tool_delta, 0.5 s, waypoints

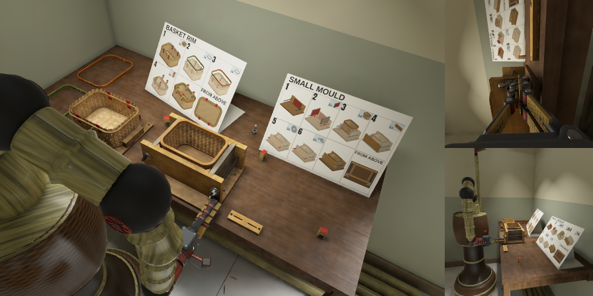R 24 840 507, 50 0 87, 0 100 0, 0. Base. Camera 869, 5 75 66, 100 -6 0

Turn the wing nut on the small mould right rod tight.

R451463500500500499501 B500500500
